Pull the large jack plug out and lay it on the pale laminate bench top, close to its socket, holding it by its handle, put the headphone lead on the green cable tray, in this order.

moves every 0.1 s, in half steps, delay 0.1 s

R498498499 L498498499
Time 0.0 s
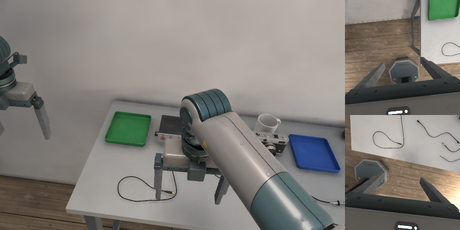C542 R521639332500600500600500495128e552579253 L404645383500600500600500495128e320566377

B505500500
B516500500
B529500500
B539500500
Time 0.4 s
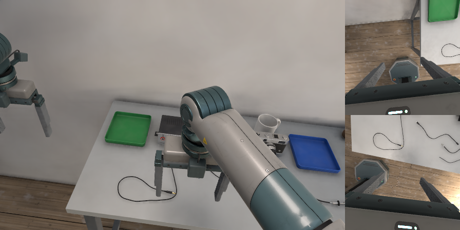C542 R521638338500600501600500495128e552580260 L404645389500600500600500495128e320566383

B542500500
B537500500
B526500500
hold
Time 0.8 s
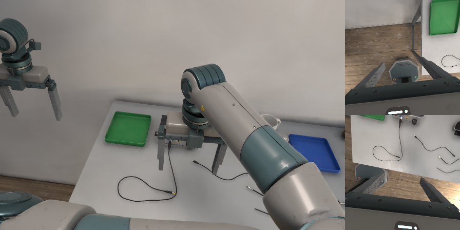C542 R522639356500600499600500495128e553579275 L405646407500600499600500495128e321566399

hold
hold
hold
hold
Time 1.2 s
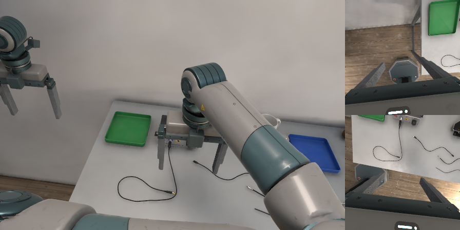C542 R522638353500600500600500495128e553578275 L405644404500600501600500495128e321565399

hold
hold
hold
hold
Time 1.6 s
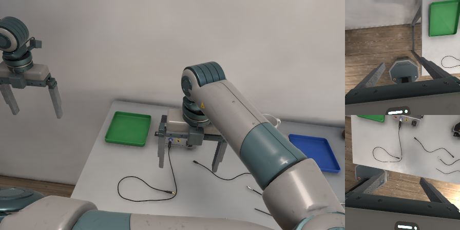C542 R522639355500600500600500495128e553579276 L405645406500600500600500495128e321566399

hold
hold
hold
R496502507500500500496
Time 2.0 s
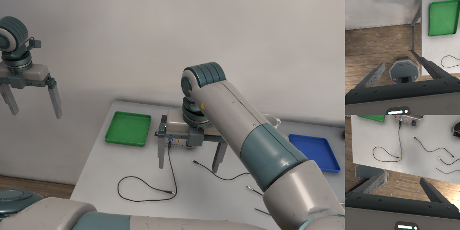C542 R522639355500600500600500495128e553579276 L405645405500600500600500495128e321566399

R493508520500500500484
R491520544
R488530565500502500484
R485540585
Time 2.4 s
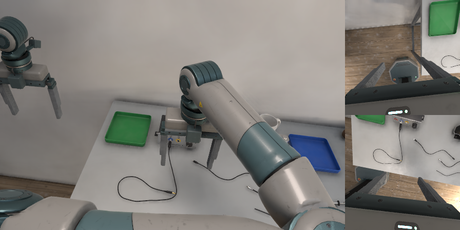C542 R521642361500600500600500495096e555587285 L405645405500600500600500495128e321566399

R482546598500502500485
R481550604501502498500
R480550606501502498484e478594623
R480548606501502498500e474560614
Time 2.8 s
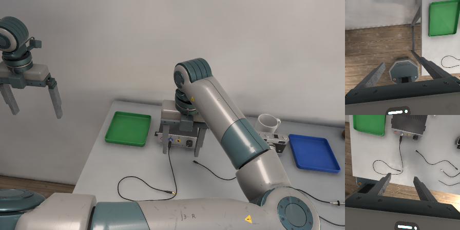C542 R518651380499600500600501493065e554609307 L405645406500600500600500495128e321566399

R480548606501502498484e474536600
R480548606502502500500e471524596
R482550606502502500488e468524591
R482552600
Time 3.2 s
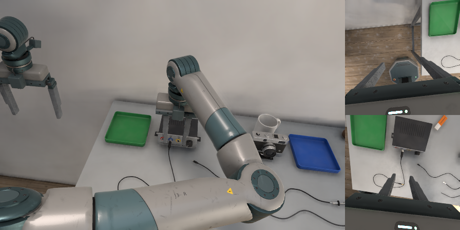C542 R515659397499600499600501492037e550613321 L405645405500600500600500495128e321566399

R486554588503502497495
R488554567503502497500
R493552545
R495542522
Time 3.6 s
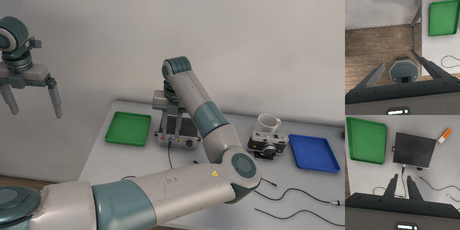C542 R512670413500600499600500491032e543620336 L405645406500600500600500495128e321565399

R498530507
R500514500
hold
hold
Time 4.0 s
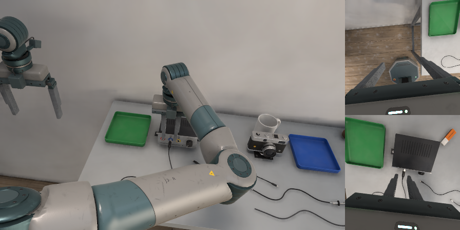C542 R512675414500600500600500491032e542622336 L405645405500600500600500495128e321565399

hold
hold
hold
R497494497
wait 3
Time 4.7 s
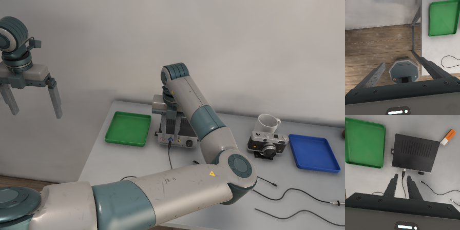C542 R512674414500600500600500491032e542622336 L405645405500600500600500495128e321565399

R498504499
R500514500
R500526500
R502534501
R502538500
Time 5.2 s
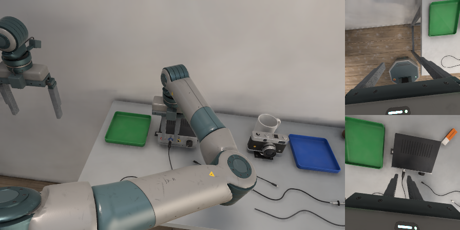C542 R512677414500600500600500491032e542622335 L405645405500600500600500495128e321565399

R502540500
R500532500
R500524500500502500500
R500512500
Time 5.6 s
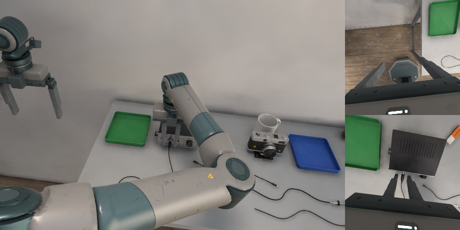C542 R513684415500600500600500491032e542625335 L405645405500600500600500495128e321565399

hold
hold
R498498499500500500468
hold
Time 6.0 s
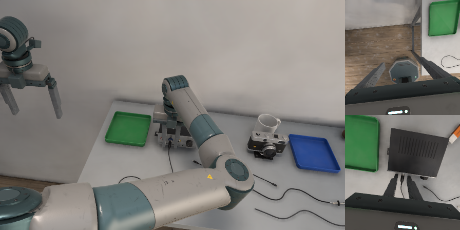C542 R513686415500600500599500490031e542625335 L405645405500600500600500495128e321565399

hold
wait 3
R498498490
R497498480
R495496466
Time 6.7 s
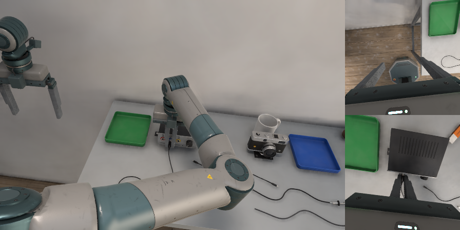C542 R513686415500600501599500490011e542625334 L405645406500600500600500495128e321566399

R493496450
R491496442
R491496442
R493496458
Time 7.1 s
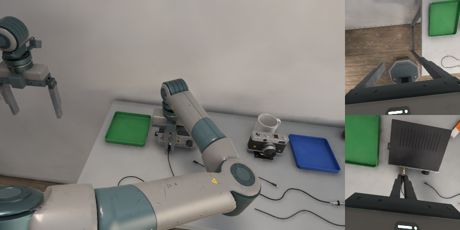C542 R513686409500600500599500490011e545624329 L405645406500600500600500495128e321565399

R496500470
hold
R498498492
hold
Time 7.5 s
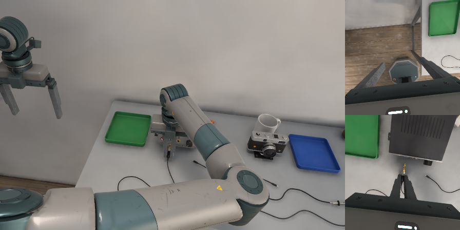C542 R512686403500600500599500490011e547623325 L405645405500600500600500495128e321566399

hold
R496498499500506500500
R492498500500516500500
R486500503500532500500
R481500505500546500500
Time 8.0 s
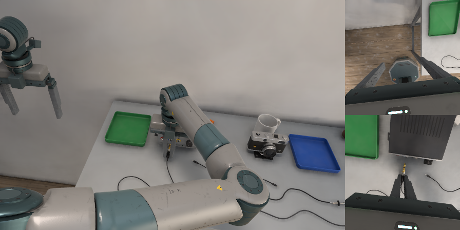C542 R512686403500600500599500486011e546623325 L405645405500600500600500495128e321566399

R475500506500558500500
R473500509500564498500
R473500509500568498500
R471500509502570500500
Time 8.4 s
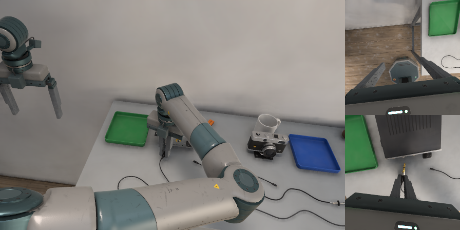C542 R507687404500600500587500450011e544626329 L405645405500600500600500495128e321566399

R471500509502570500500
R473502507500570500500
R473502509500570500500
R471502509500570500500
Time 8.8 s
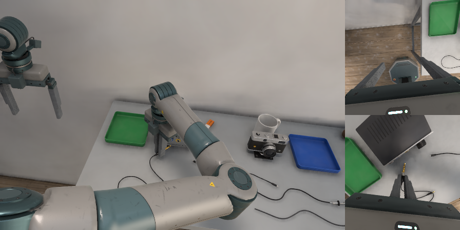C542 R503687406500600500561500421011e543628331 L405645405500600500600500495128e321565399

R471500509500568500500
R471500509500568500500
R471500509500570500500
R471500509500570500500
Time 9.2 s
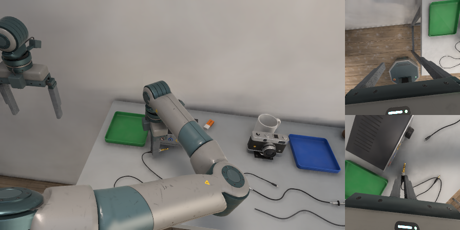C542 R498688408500600500517500401011e539632335 L405645405500600500600500495128e321565399

R473502509500568500500
R475502508501566498500
R477508508502556500500
R482512509500544500500
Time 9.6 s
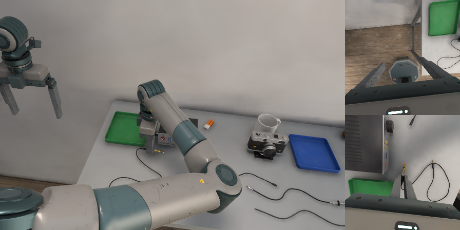C542 R494689410500600500475500403011e536635338 L405645405500600500600500495128e321565399

R487520507500528500500
R493524506500516500500
R497522505
R499514504
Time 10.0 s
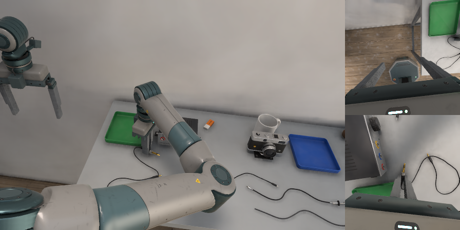C542 R492693411500600500459500409011e535638339 L405645406500600500600500495128e321565399

hold
hold
R498500499500500500513
hold
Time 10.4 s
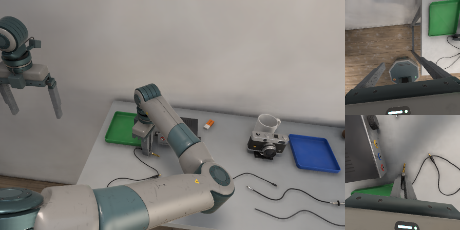C542 R492694412500600500458500409012e534638339 L405645405500600500600500495128e321565399

hold
hold
R498496499
R498492499
